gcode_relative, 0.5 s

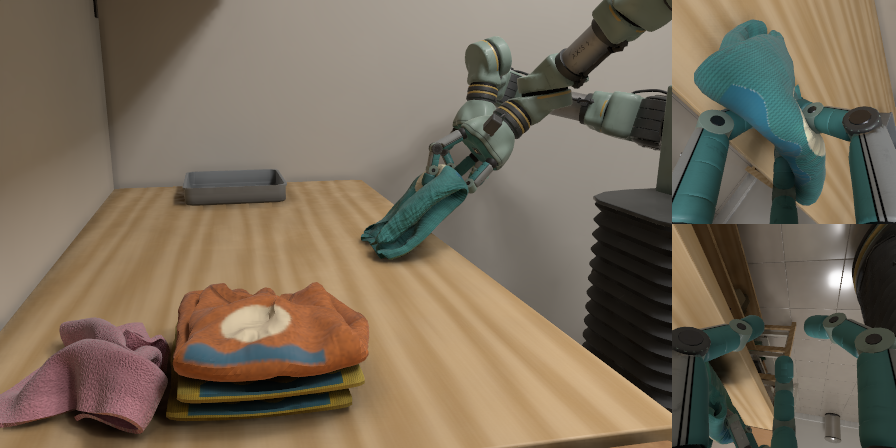R 452 -231 77, 21 20 -96, -81 58 -5, 39, tips 0 -27 146, 24 14 146, -24 14 146. L 598 -23 99, 77 0 -64, 64 0 77, 6, tips 0 15 145, 8 -5 143, -8 -5 143. Base. Camera 943 932 289, -18 -95 -24, -98 19 0

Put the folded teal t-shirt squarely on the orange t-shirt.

T1 G91 G1 X0.3 Y0.3 Z7.9 A0.0 B0.0 C0.0 S39.5
T2 G91 G1 X0.4 Y0.1 Z8.3 A0.0 B0.0 C0.0 S4.7
